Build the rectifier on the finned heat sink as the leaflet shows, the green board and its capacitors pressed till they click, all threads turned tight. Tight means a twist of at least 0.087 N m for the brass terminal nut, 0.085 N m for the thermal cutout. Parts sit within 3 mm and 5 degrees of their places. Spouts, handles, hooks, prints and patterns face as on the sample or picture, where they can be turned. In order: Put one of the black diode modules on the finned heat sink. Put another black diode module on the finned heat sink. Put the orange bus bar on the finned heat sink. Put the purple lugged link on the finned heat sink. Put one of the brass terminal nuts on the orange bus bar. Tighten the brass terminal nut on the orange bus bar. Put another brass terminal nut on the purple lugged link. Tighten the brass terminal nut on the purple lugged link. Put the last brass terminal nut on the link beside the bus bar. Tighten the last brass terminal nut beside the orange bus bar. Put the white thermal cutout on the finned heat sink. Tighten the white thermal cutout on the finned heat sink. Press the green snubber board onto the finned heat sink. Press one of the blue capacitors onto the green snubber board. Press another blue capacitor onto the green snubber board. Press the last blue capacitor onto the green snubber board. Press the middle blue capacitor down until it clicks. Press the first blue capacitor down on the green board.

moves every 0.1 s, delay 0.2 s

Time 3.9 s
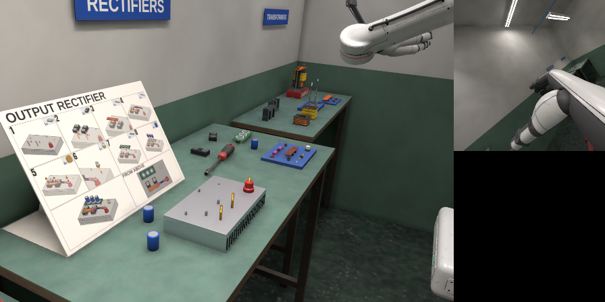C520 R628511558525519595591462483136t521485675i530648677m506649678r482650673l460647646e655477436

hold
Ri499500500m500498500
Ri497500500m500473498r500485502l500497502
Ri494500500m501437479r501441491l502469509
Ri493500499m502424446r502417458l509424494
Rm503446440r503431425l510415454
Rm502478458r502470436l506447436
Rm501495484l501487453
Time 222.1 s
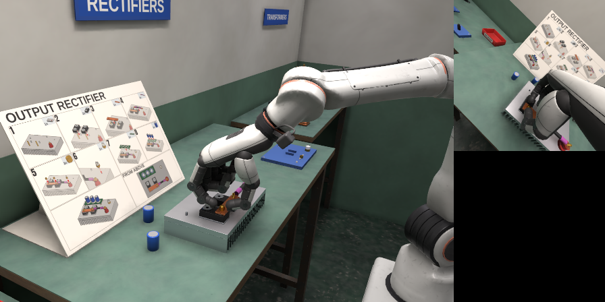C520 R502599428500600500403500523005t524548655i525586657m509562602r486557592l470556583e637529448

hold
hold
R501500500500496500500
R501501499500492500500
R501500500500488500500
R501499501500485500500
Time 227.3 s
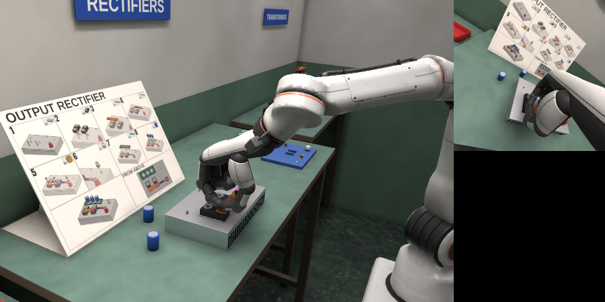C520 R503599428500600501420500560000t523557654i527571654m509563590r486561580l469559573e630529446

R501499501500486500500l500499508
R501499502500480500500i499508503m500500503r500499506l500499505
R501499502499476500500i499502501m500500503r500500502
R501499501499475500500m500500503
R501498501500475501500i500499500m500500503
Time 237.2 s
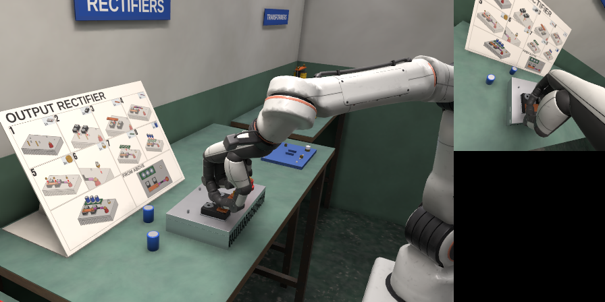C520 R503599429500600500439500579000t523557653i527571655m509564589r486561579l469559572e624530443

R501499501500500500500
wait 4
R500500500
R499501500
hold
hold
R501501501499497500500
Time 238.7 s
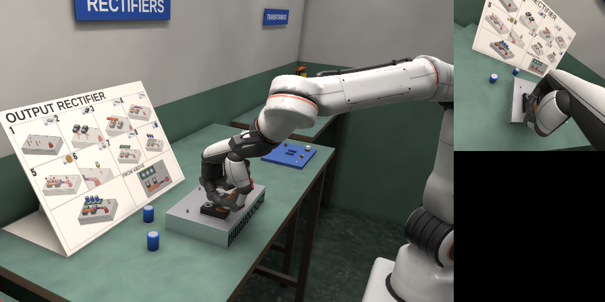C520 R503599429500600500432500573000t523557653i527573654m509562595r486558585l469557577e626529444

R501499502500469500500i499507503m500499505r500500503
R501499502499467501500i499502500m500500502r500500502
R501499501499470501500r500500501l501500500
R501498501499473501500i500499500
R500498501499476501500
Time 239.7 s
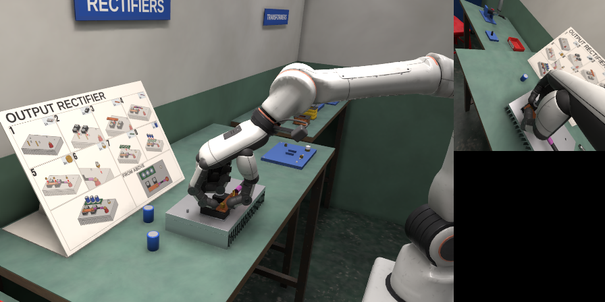C520 R502599430501600500401501488005t524548654i525586657m509562605r486557594l470556585e638529447

R500500501499496500500
hold
hold
hold
hold
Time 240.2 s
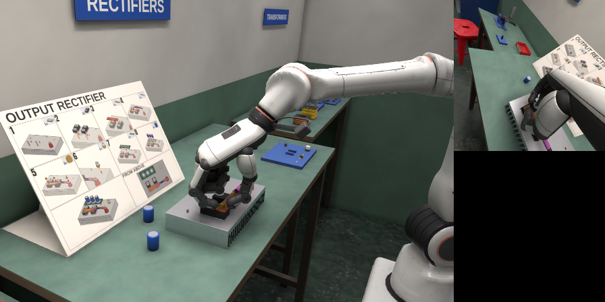C520 R502599430500600500402500478005t524548654i525586657m509562605r486557594l470556585e637529447

R502500503500501500500
R503500506t500503500i500497499
R503500505500501500500t500505500i500495500
Ri500495500
Rt500503500i500495500
Rt500503500i501494499
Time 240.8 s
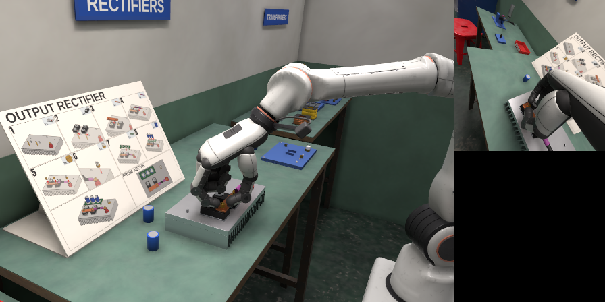C520 R503599431500600500402500479000t524551654i525583657m509562605r486557594l470556585e638529447

Rt500503500i500498499
Rt500503500i500500499
Rt501502498i501495497r500500499
R501499501500502500500i501495498m500500498r500500498l500500498
R500499501500509500500m500500497r500500497
R501499501500517500500t501503498i501495498m500500497r500501497l500500497
R502499500500521500500m500500497
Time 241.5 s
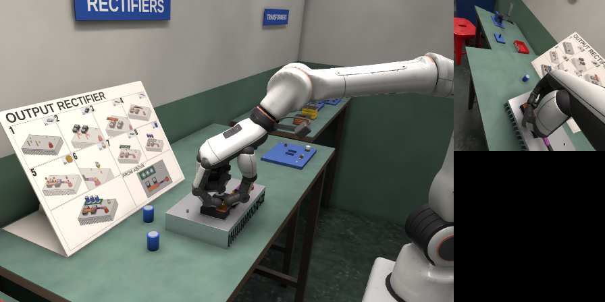C520 R503599431500600500402500482000t525554654i526579657m509562604r486557592l470556583e638529447

R502499500500522501500t501505498i501495497r500501498l500501498
R501499500500522501500i501494497m500500498
R501499500501520500500t501506498i501493497m500500498r500500498l501501499
R501499500501512500500i501492496l501500499
Rt502507497
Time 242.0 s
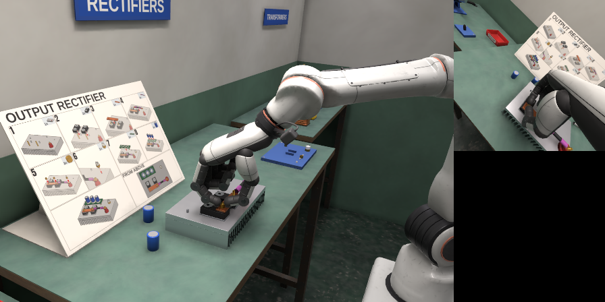C520 R503599431500600499402500521000t524553654i526579657m509562600r486558589l470557581e639529448

Rt502509496i501491495m500500499r499500499l500500499
Ri502490495m500500498r499501498l500500498
Rt503510496m500501496r500501497l500501497
Rt503510495i502489494m500500496r500501496l500501497
Rt502508497i501492496r500500498
R501500500500498500500t500503499i500497499m500500501r500500501l500499501
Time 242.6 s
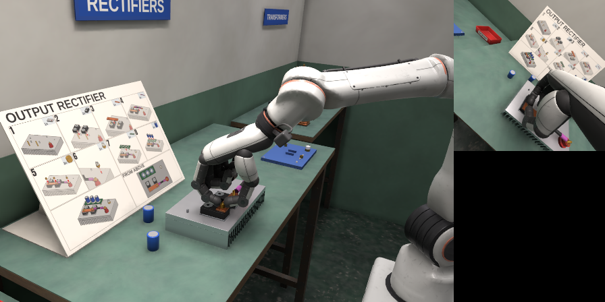C520 R503599431500600500404500527000t524553654i527579657m509562597r486558586l469557578e638529448

R501500501500495500500t500499500i500501500m500500503r500500503l500499502
R501500501500492499500t500498500r500500502
R501500501500491499500t500497500i500502500
R501500501500491500500t500497500i500503500
R501499501499491501500t500496500i499505500m500500502r500500501l501500501
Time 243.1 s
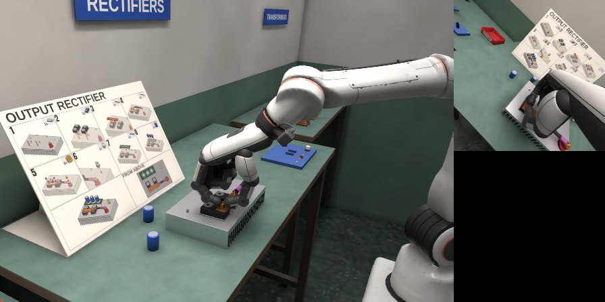C520 R503599431501600500402501521000t523553654i526580657m509562597r486559586l469557578e638529448

R501498501499487501500m500500503r500500503l501500502
R501498501500483500500t501498500m500499505l500500502
R500499501500483500500i500501499m500499505r500500503l500500502
R500500501499486500500i500500499m500500503r500500503l500500502
R500499501499489500500m499501503r500500503l501500502
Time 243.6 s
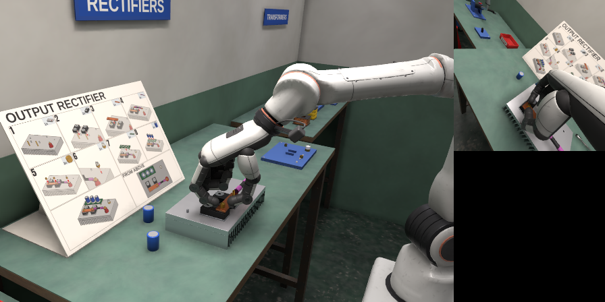C520 R503599431501600500400501497004t523548654i525586657m509562601r486558589l469557580e639529448

R501499501500493500500r500499502l501500502
R501500501500496501500r500499502
R501500501l500499502
hold
hold
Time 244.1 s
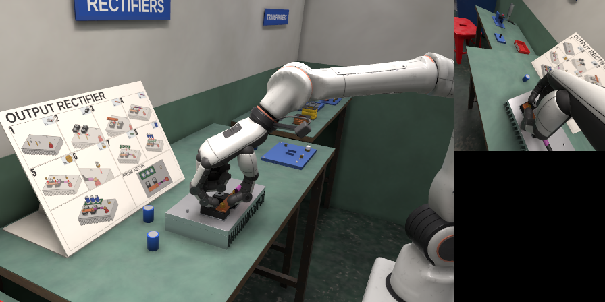C520 R503599431500600500402500479005t524548654i525586657m508562605r486558593l470557583e638529447

hold
R501499500500502500500l501500500
R501499500500504500500
R501500500500506500500
R500500500500506500500
R500499500500506500500
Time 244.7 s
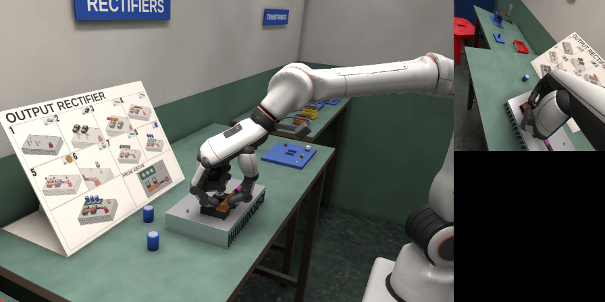C520 R503599431500600500402500482005t524548654i525586657m508562605r486557594l470556584e638529447

R501499501500505500500t500503500i500497500
Rt500505500i500495500
hold
Rt500503500i501495500
Rt500502500i501494500
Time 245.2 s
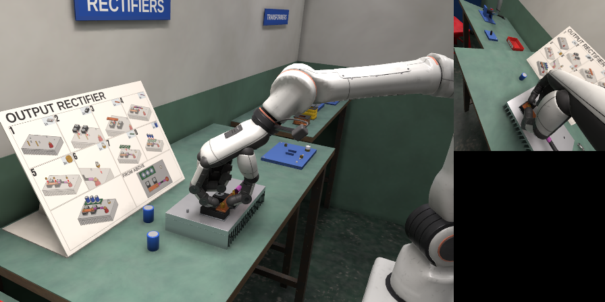C520 R503599431500600500400500491001t524550654i525584657m508562605r486557594l470556584e639529447

Rt500503500i501494500
Rt500503500i500499499
Rt501502498i501495497
R501500500500501500500m500500498r500500498l500500499
R501500500500508500500t501503498m500500497r500500497l500500498
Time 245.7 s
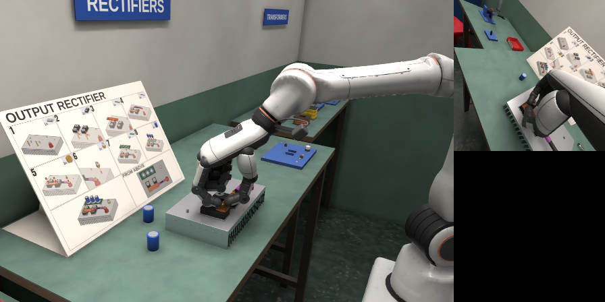C520 R503599431500600500400500491000t524554655i526579657m508562605r486557594l470556584e639529447

R501499500500516500500i500495498m500500497l500500497
R501499500500519500500t500504499i500494498m500500497r500500498
R501499500500520500500t501505498i501494497r500501498
R501500501500520500500
R501500500500520500500t502506497i501493496m500500498r499501498l500501498
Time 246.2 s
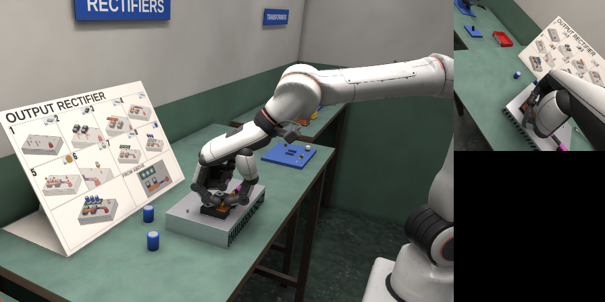C520 R503599431500600500401500513000t524553654i526579658m509562601r486557590l470556581e639529448

R501500500500520500500
R501500500501519500500t502508497i501492496
R501500500501512500500t503509496i502491495m500500499r500500499l501500499
hold
hold
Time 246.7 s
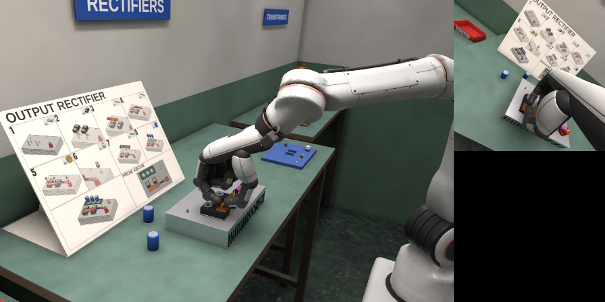C520 R503599432500600500412500547000t523553654i526578657m509562599r486558588l469557580e635529447

R501500500500496500500t502508497i501492496m500500499r500500499
R501500500500493500500t501503499i500497499m500500499r500501500
R501500500500492499500t500499500i500501500m500500501r500500501l500500501
R501500500500491499500t500498500m500500501r500500501
R501500500500488500500t500497500i500502500
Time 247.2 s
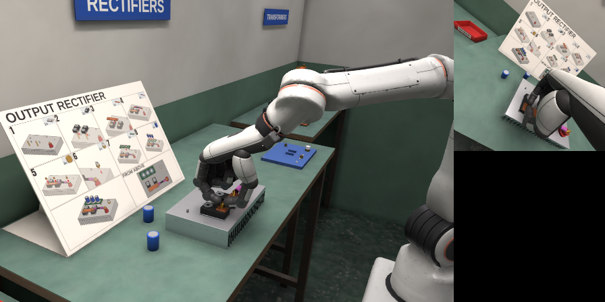C520 R503599432500600500410500543000t523553655i526579657m509562598r486558587l470557579e636529447

R501499501500486501500t500497500i500503500
R501499502500482501500t500495500i499507500m500500501
R501499501500480500500t501497500m500500503r500500503l500500502
R500499501499479500500t501499500i499503499m500500503
R500498501499480501500m500500503r500500503l501499503
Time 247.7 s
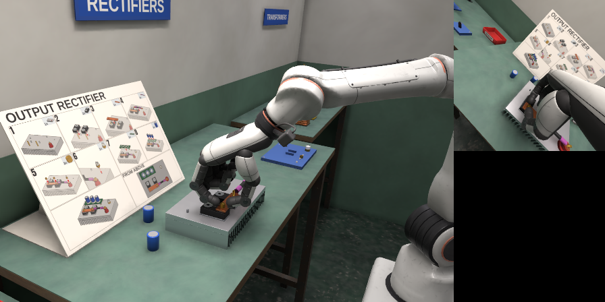C520 R503599431501600501401500517004t523548655i526585657m509562599r486558588l469557580e638529448

R500499502499483501500m500500503r500500503l501500502
R501499501499485500500m500500503r500499502l501500502
R501499501499489500500i500499500r500499502l500500502
R501499501500493500500m500500502
R501499501500497500500
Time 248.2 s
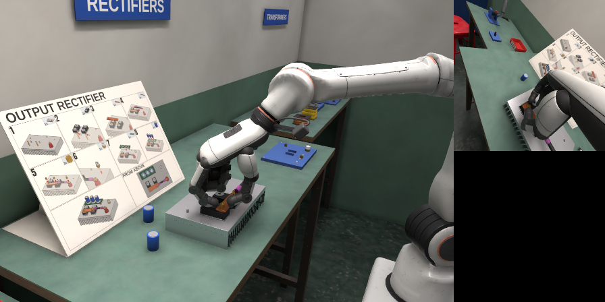C520 R503599431501600500401501484005t524548655i525586656m509562604r486558593l470556584e638529447

hold
hold
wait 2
R501495500
R501491501
R501487505500501500500t501502499i501498499m500500499r500500499l501500499
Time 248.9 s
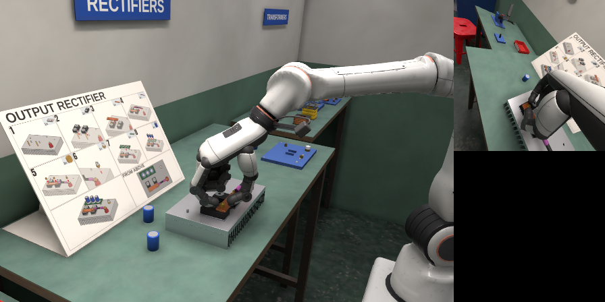C520 R503599432500600500402500480004t524548655i525586657m509561605r486557594l469556585e637529447

R502486513500503500500t500501500i500499500m500501500r499500500l501500500
R504487526500506500500t500502499i500497499m500500499r500500499l501500499
R507490538500510500500t501505498i501495498m500500496r500500496l500500496
R509492548500514500500t500500501i500500501m500500501r500500501l500499500
R511494553500517500500t500498501i500502501r500500502
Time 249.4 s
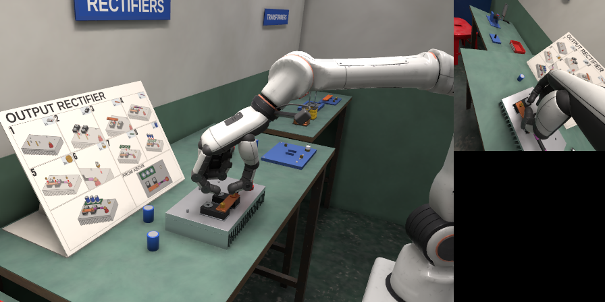C520 R503593437500600500401500484003t524549654i525585656m509562605r486557593l470556584e639529447

R512496554500519500500l500500502
R514497555501521500500
R516499553501523499500
R519499553501524499500
R521500552502524500500
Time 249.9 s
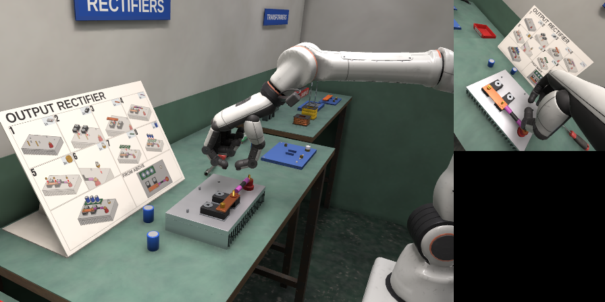C520 R508590465500600499401500516003t524549654i526585657m509562606r486557594l469555584e644529445

R523501551502525500500
R526502549502526499500
R528501548502527499500
R531502546502527499500
R533503545501526499500
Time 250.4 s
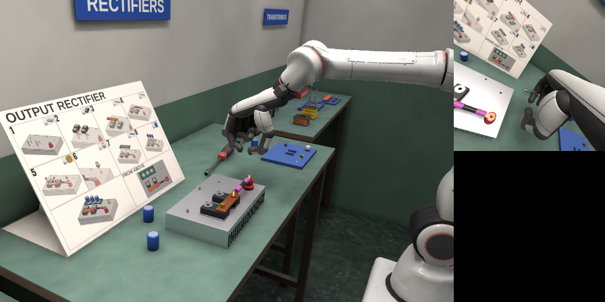C520 R519591493499600498419500559003t524549654i526585657m509562606r486557594l469556584e647530443

R535504543501526499500
R537505542501526498500
R539506540502525498500
R540507538502524498500
R541508537501523499500
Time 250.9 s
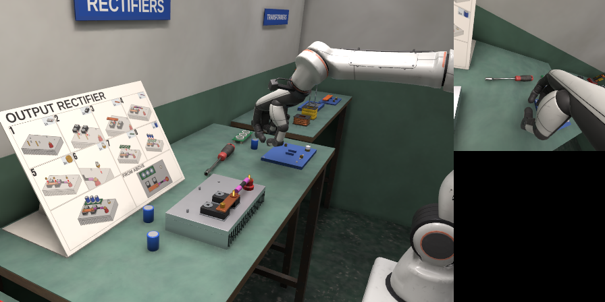C520 R536592517499600498456501590003t524549654i526585657m509562606r486557594l469556584e647530440

R543510536501522499500
R542511532501519498500
R541513529501517498500
R533514524501513498500
R526513518501509498500
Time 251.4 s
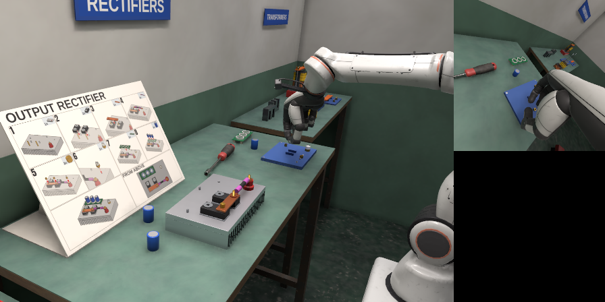C520 R558597537498600499496501600003t524549654i526585657m509562606r486557594l469556584e645530438

R518512512501506499500
R512512508501505499500
R506511504
R503509502501502499500
R501507500
